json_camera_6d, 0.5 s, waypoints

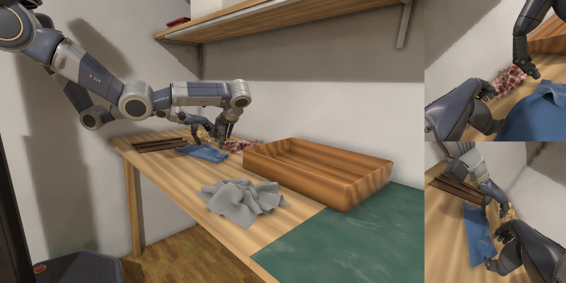R 27 2 867, -11 92 37, -16 -39 91, 48, tips 15 16 124, 21 78 125, 4 78 125, -12 79 121, -27 79 109. L -28 -14 1003, 33 84 43, -81 49 -34, 56, tips 15 -11 124, 21 -82 125, 4 -82 126, -12 -83 122, -27 -85 110. Base. Camera 1070, 1 -96 -27
{"right": {"position": [0.027, 0.002, 0.867], "rotation": [-0.982, -0.040, -0.187, -0.157, -0.386, 0.909], "gripper": 0.048, "thumb": [0.015, 0.016, 0.124], "index": [0.021, 0.078, 0.125], "middle": [0.004, 0.078, 0.125], "ring": [-0.012, 0.079, 0.121], "little": [-0.027, 0.079, 0.109]}, "left": {"position": [-0.028, -0.014, 1.003], "rotation": [0.492, 0.237, -0.838, -0.805, 0.489, -0.335], "gripper": 0.056, "thumb": [0.015, -0.011, 0.124], "index": [0.021, -0.082, 0.125], "middle": [0.004, -0.082, 0.126], "ring": [-0.012, -0.083, 0.122], "little": [-0.027, -0.085, 0.110]}, "base": [0.000, 0.000, 0.000]}

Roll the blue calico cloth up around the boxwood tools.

{"right": {"position": [0.031, 0.005, 0.815], "rotation": [-0.997, -0.065, 0.051, 0.073, -0.392, 0.917], "gripper": 0.050, "thumb": [0.015, 0.014, 0.124], "index": [0.021, 0.079, 0.125], "middle": [0.004, 0.079, 0.125], "ring": [-0.012, 0.080, 0.121], "little": [-0.027, 0.081, 0.109]}, "left": {"position": [-0.026, -0.013, 1.004], "rotation": [0.492, 0.237, -0.837, -0.806, 0.489, -0.335], "gripper": 0.057, "thumb": [0.015, -0.010, 0.124], "index": [0.021, -0.082, 0.125], "middle": [0.004, -0.082, 0.126], "ring": [-0.012, -0.083, 0.122], "little": [-0.027, -0.085, 0.110]}, "base": [0.000, 0.000, 0.000]}
